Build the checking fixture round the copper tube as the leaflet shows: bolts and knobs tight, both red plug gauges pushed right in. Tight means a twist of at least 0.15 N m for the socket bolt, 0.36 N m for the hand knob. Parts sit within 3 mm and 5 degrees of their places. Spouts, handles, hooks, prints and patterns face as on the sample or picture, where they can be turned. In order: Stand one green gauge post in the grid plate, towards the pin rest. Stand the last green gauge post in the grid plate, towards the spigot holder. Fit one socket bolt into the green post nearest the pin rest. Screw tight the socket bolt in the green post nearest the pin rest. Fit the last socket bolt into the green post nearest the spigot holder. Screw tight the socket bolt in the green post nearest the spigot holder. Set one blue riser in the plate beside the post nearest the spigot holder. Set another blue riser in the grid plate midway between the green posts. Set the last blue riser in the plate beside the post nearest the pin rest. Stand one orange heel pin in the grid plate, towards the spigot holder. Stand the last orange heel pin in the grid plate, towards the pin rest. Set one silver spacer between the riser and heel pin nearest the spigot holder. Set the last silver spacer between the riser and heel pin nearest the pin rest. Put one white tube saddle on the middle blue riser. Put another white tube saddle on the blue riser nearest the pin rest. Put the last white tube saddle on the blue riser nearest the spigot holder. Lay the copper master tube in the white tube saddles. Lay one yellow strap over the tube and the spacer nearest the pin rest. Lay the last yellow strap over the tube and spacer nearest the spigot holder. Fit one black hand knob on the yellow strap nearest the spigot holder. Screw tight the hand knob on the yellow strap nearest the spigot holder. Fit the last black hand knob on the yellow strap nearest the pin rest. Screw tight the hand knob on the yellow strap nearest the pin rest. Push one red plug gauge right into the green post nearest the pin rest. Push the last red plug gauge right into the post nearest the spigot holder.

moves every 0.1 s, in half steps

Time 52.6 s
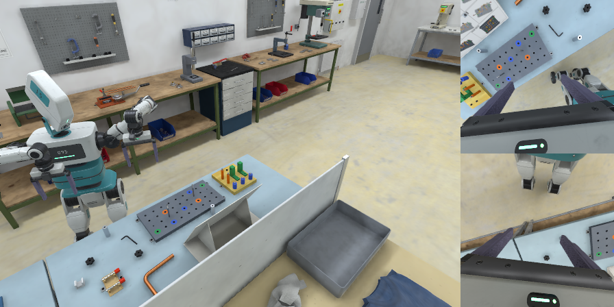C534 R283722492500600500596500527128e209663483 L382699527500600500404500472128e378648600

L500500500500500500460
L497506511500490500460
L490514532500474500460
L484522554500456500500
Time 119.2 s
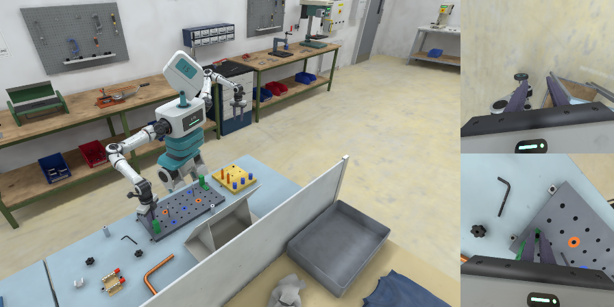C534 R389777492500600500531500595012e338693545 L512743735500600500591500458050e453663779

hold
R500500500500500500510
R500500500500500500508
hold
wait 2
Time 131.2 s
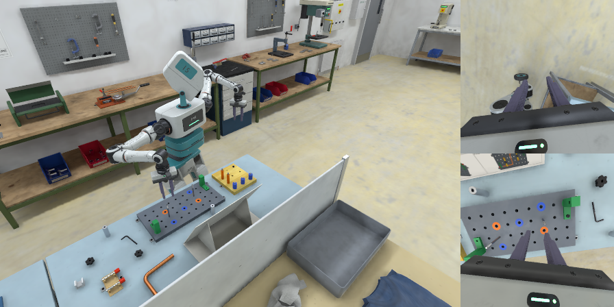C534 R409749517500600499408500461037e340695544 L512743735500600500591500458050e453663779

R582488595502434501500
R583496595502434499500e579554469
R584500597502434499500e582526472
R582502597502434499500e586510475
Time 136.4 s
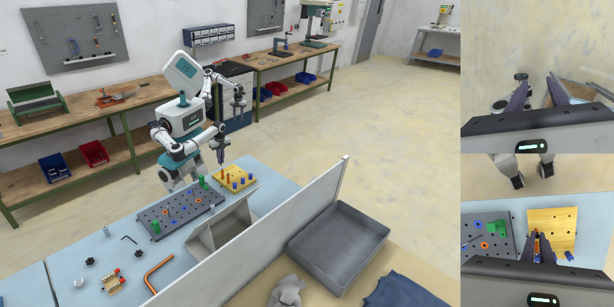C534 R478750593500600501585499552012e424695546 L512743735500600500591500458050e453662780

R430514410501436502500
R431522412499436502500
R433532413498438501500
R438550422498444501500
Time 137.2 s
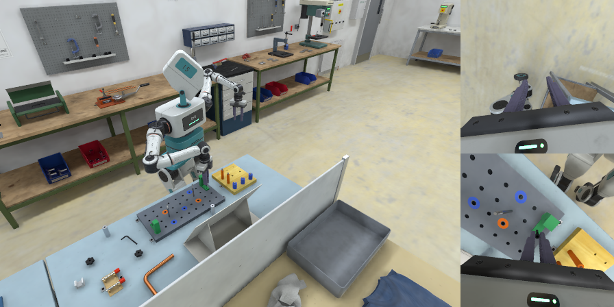C534 R457769566499600501533500594012e390704534 L512743735500600500591500458050e453662780

R499510498
hold
R500500500
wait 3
R501510502
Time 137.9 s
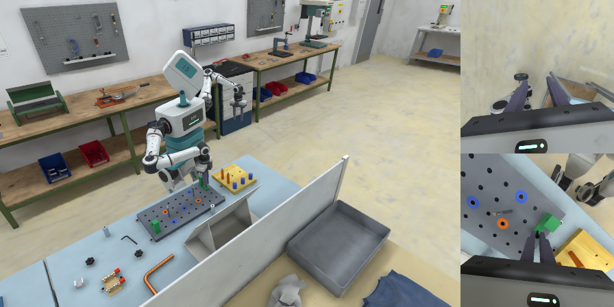C534 R457770566500600501533500594012e389705534 L512743735500600500591500458050e453662780

R501518502498500501500
R501524502
R500524500
R499524498
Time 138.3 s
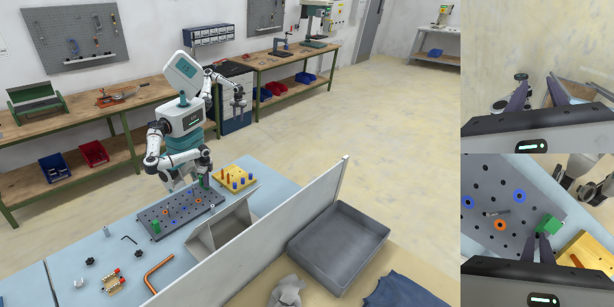C534 R457774566499600500533501594012e390707534 L512743735500600500591500458050e453662780

R500522500
R500514500
hold
hold
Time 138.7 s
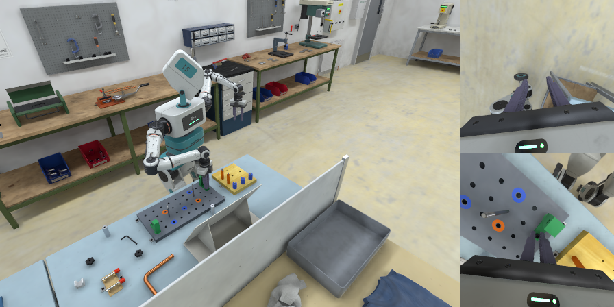C534 R457777566499600500533500594012e389708534 L512743735500600500591500458050e453662780

R500504500500546500500
R500502500500594500500
R500502500500610500500
R501502502499610498500
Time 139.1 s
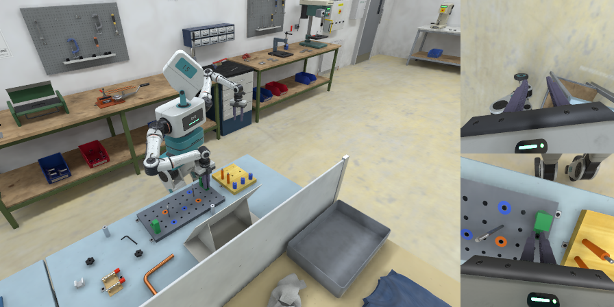C534 R457777566499600500577501563012e389709534 L512743735500600500591500458050e453662780

R501502502499612498500e498502501
R501502502500612500500
R501502502500610500500
R502502501500610500500
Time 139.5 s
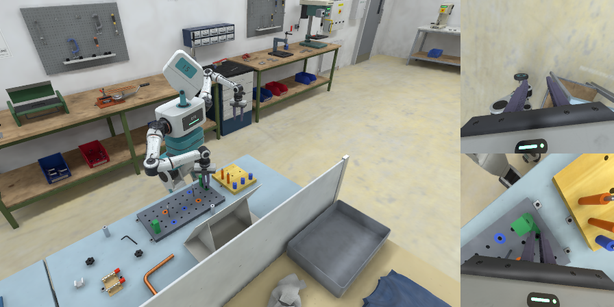C534 R457777566499600500600501495012e389710534 L512743735500600500591500458050e453662780

R502502501502612499500
R502502501499612498500
R502502501499612498500
R502502501499612498500
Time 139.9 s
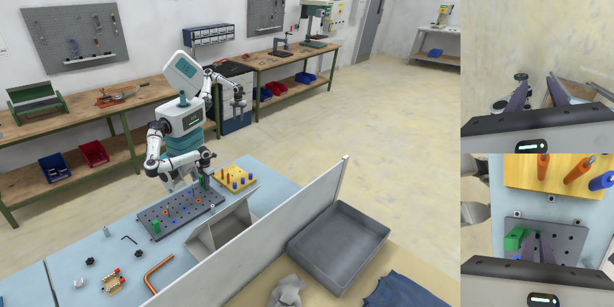C534 R457777566499600500555500417012e389712535 L512743735500600500591500458050e453662780

R502502501499612498500e498504501
R502502499499610498500
R502502499499610498500
R502502499499612498500
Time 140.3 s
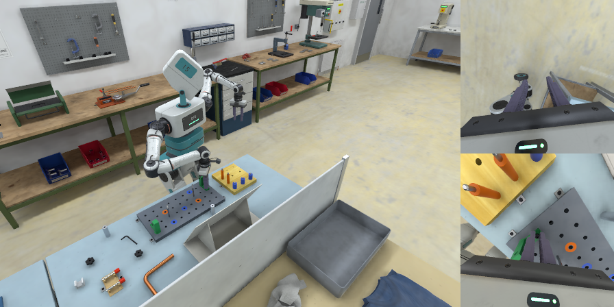C534 R457777566500600500486500401012e389714535 L512743735500600500591500458050e453662780

R502502499499612498500
R502502499499612498500
R502502499499612498500
R502502499500612500500e502506501
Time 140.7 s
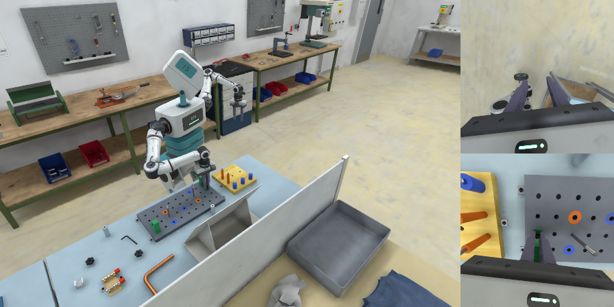C534 R457777566500600500412500453012e388716536 L512743735500600500591500458050e453662780

R502502499500612500500
R502502499500612500500
R501502498500610500500
R501502498498604501500
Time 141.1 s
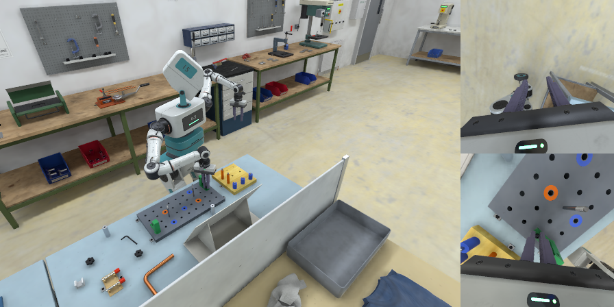C534 R457777566500600500406500534012e388718536 L512743735500600500591500458050e453662780

R501502498498566501500
hold
hold
R501502498499502498500
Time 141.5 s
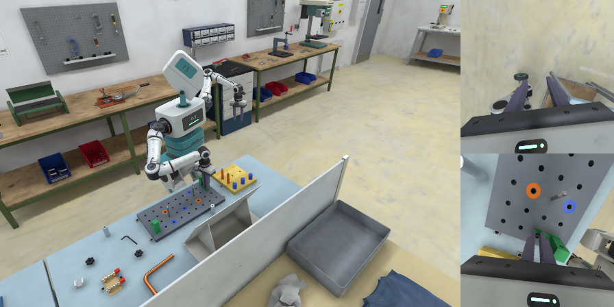C534 R457777566500600500419500559012e389719537 L512743735500600500591500458050e453662780

hold
hold
R500500500500500500500
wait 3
R500500500500500500510
R500500500500500500508
hold
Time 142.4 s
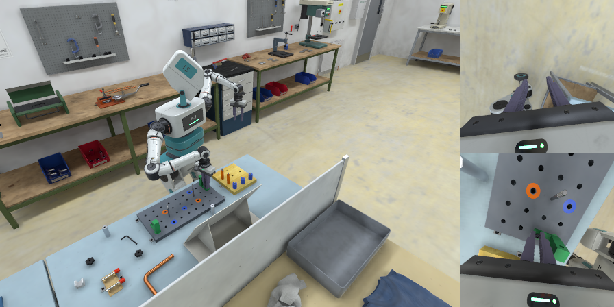C534 R457777566500600500420500560012e389719537 L512743735500600500591500458050e453662780

hold
hold
hold
R500500500500498500500
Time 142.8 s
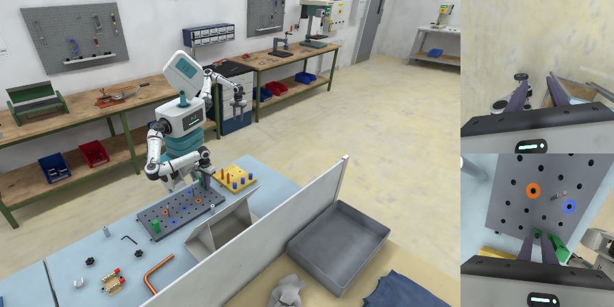C534 R457777566500600500420500560020e389719537 L512743735500600500591500458050e453662780

R500500500500462500500
R502500499500416500500
R501500498500392500500
R500500500500386500500
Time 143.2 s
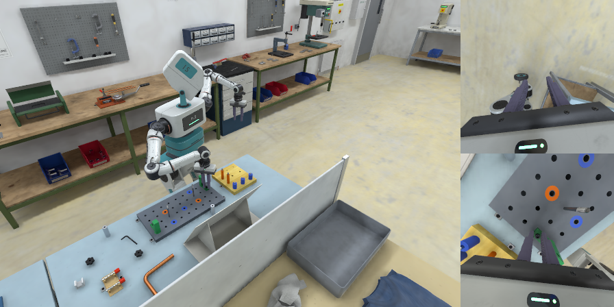C534 R457777566500600500403500522020e389718536 L512743735500600500591500458050e453662780

R500500500500386500500
R500500500500386500500
R500500500501386502500
R501500502501386502500
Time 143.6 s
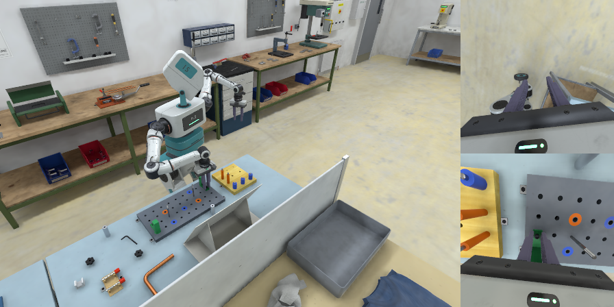C534 R457777566500600500420500440020e389716536 L512743735500600500591500458050e453662780

R502498501500386500500
R500500500502386499500e499484496
R500500500502388499500
R500500500500388500500
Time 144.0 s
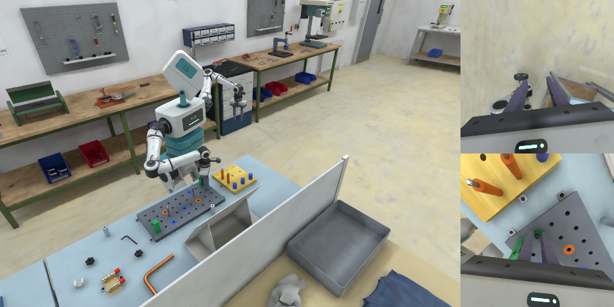C534 R457777566500600500493500400020e389713535 L512743735500600500591500458050e453662780

R500500500500386500500
R500500500500386500500
R500500500500386500500
R500500500500386500500
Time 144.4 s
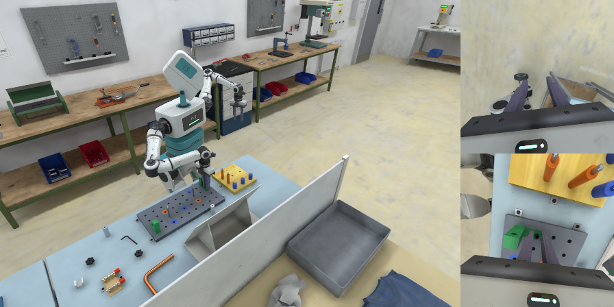C534 R457777567500600500578500438020e389712535 L512743735500600500591500458050e453662780

R499500498501386502500
R499500498501386502500
R500500500500386500500
R500500500500388500500e501484498
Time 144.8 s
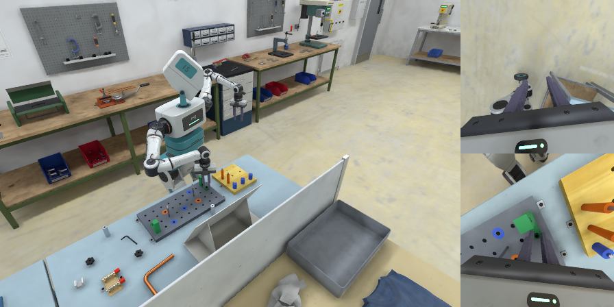C534 R457777566500600500598500519020e389711534 L512743735500600500591500458050e453662780

R500500500500388500500
R500500500500386500500
R501500502501386502500
R500498500501390502480
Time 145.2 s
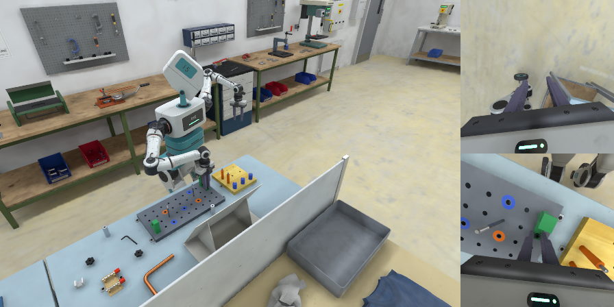C534 R457777566500600500559500581020e389708534 L512743735500600500591500458050e453662780

R500500500500424500500
R500500500500470500500
hold
R500500500500502500500
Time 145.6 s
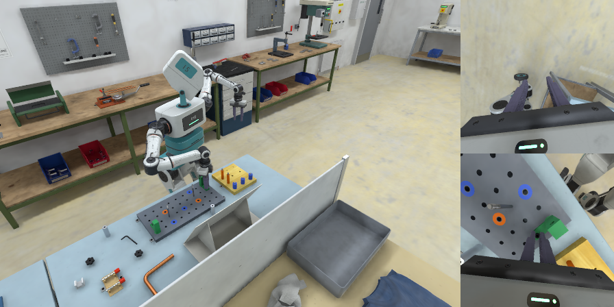C534 R457777566500600500518500598012e390708534 L512743735500600500591500458050e453662780

R500500500500538500500
R500500500500586500500
R500500500500610500500
R500500500500614500500
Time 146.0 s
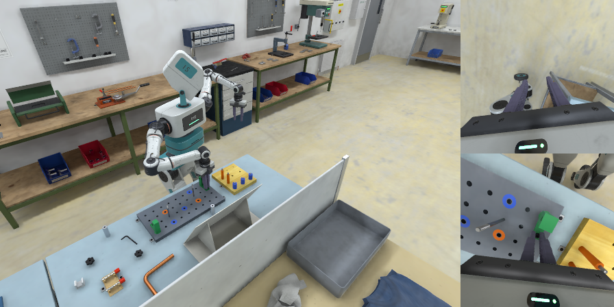C534 R457777566500600500565500576012e389709534 L512743735500600500591500458050e453662780

R501500502500614500500
R501500502499614498500
R501500502499614498500e498504501
R501500502500614500500
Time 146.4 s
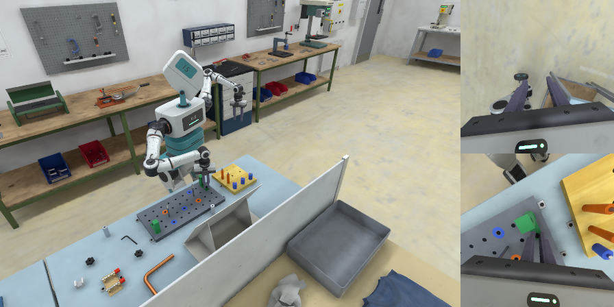C534 R457777566500600500600500499012e389711534 L512743735500600500591500458050e453662780

R502500501500614500500
R502500501499614498500
R502500501499614498500
R502500501499614498500
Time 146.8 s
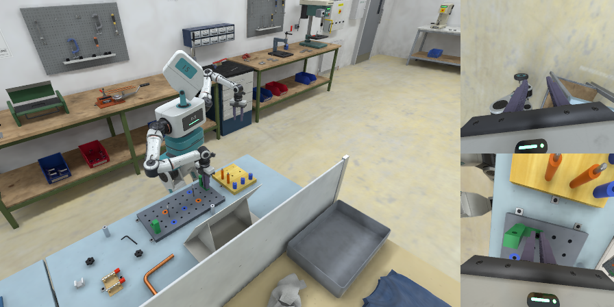C534 R456777566499600500564500424012e389713535 L512743735500600500591500458050e453662780

R504500501499616498500e500502500
R504500501499616498500
R504500501499614498500
R504500499499614498500
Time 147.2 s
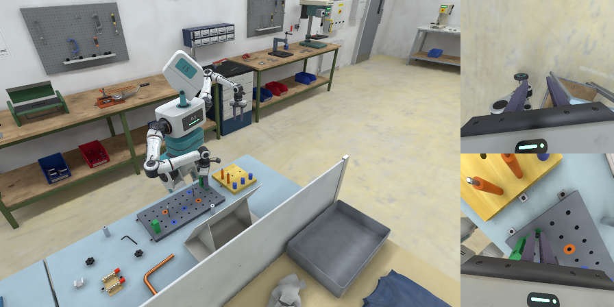C534 R456777567499600500483500401012e389714535 L512743735500600500591500458050e453663780

R504500499498614499500
R504500499498614499500
R504500499498614499500
R503500497498614499500
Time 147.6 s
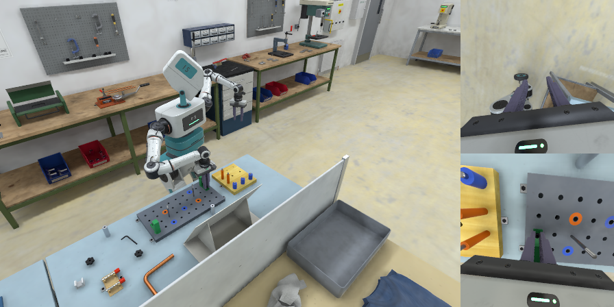C534 R457777567499600500414500449012e389716536 L512743735500600500591500458050e453663780

R503500497499616498500
R503500497499616498500e501504502
R501500498498614501500
R501500498498610501500
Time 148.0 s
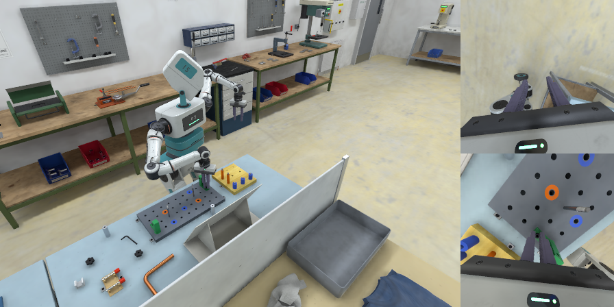C534 R457777567500600500403500523012e389718536 L512743735500600500591500458050e453663780

R501500498498576501500
R501500498500530500500
R501500498500506500500
hold
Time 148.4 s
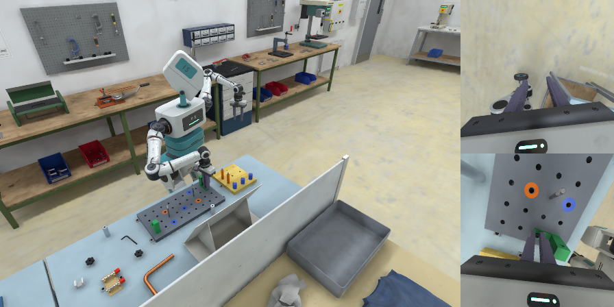C534 R457777567500600500422499563012e389719537 L512743735500600500591500458050e453663780

R499500498498500501510
R499500498498500499508
hold
R499500498500498500500
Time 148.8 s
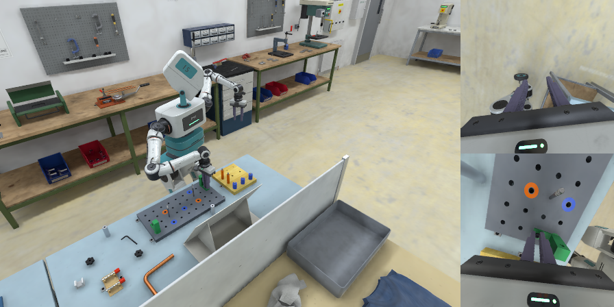C534 R457777567500600500422500563012e389719537 L512743735500600500591500458050e453663780

hold
hold
R500500500500498500500
R500500500500462500500
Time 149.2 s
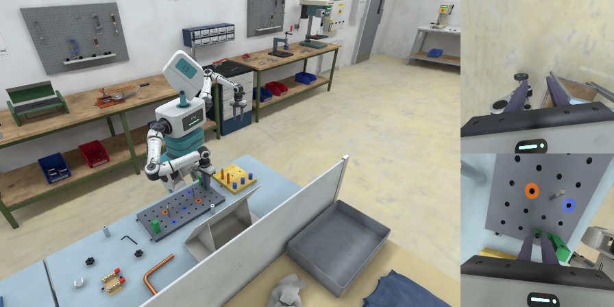C534 R457777566500600500422500562020e389719537 L512743735500600500591500458050e453663780

R500500500500416500500
R500500500500390500500
R500500500500386500500
R500500500500386500500
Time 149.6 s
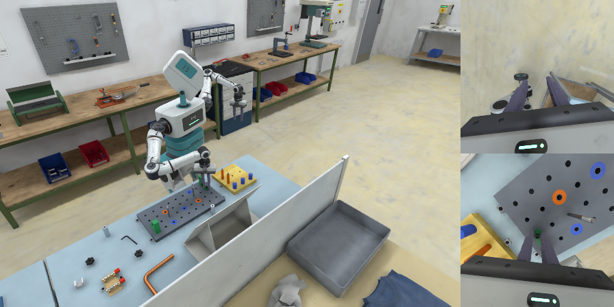C534 R457777566500600500400500493020e389718536 L512743735500600500591500458050e453663780

R500500500500386500500
R501500502500386500500
R501500502501384502500e501484496
R502500499501384502500
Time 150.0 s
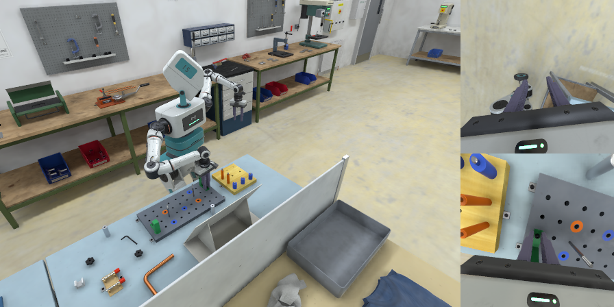C534 R457777567500600500441500419020e389715535 L512743735500600500591500458050e453662780

R502500499500386500500
R500500500502386499500
R498500501502386499500
R500500500500386500500
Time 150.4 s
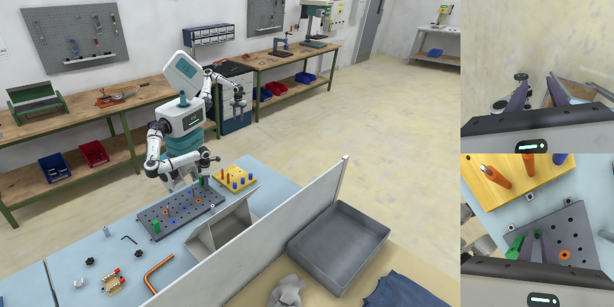C534 R457777566500600500523500403020e389713535 L512743735500600500591500458050e453662780

R500500500500386500500
R500500500500386500500
R500500500500386500500
R500500500500386500500
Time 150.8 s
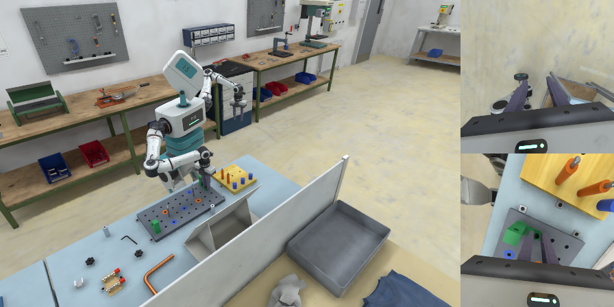C534 R457777566500600500589500455020e389712535 L512743735500600500591500458050e453662780

R500500500501386502500e503486497
R500500500501384502500
R500500500500384500500
R500500500500386500500
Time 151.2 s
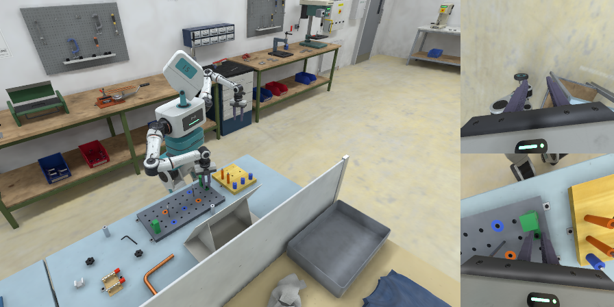C534 R457777566500600500596500529020e389709534 L512743735500600500591500458050e453663780

R500500500500386500500
R500500500500386500500
R500500500500390500480
R500500500500424500500
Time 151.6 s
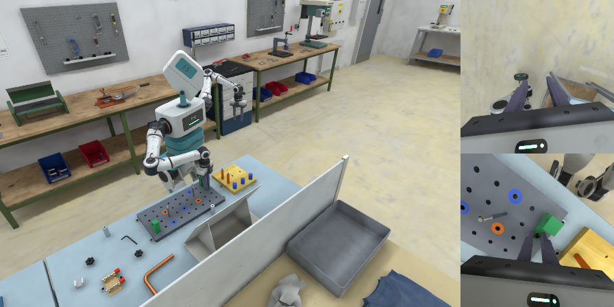C534 R457777566500600500531500595020e389708534 L512743735500600500591500458050e453663780

R500500500500470500500
hold
R500500500
hold
R500500500500502500500
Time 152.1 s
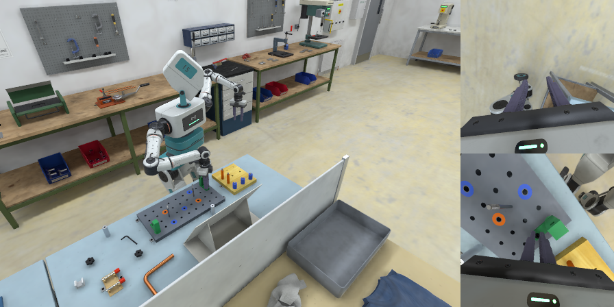C534 R457777566500600500518500598012e389708534 L512743735500600500591500458050e453663780

R500500500500538500500
R500500500500584500500
R500500500500608500500e500500500
R500500500500614500500
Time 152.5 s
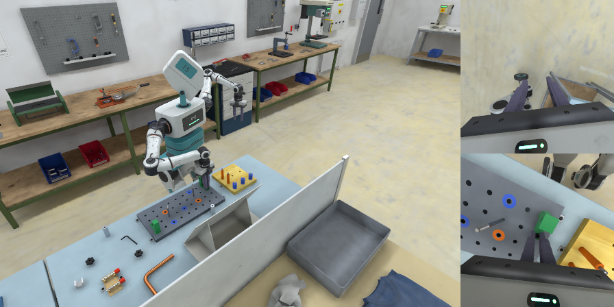C534 R457777566500600500565500576012e389709534 L512743735500600500591500458050e453662780

R500500500500616500500
R501500502500614500500
R501500502500614500500
R501500502500614500500
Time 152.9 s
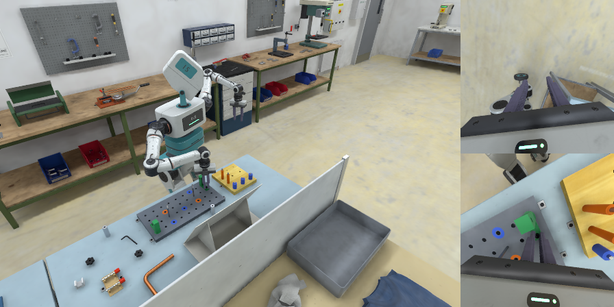C534 R457777566500600500600500500012e389711534 L512743735500600500591500458050e453662780

R502500501500614500500
R502500501500614500500
R502500501499614498500e500500500
R502500501499616498500
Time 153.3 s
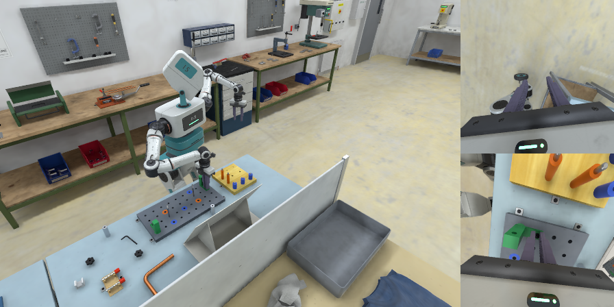C534 R457777566499600500565500424012e389712535 L512743735500600500591500458050e453662780

R502500501499616498500
R504500501499614498500
R504500499499614498500
R504500499499614498500
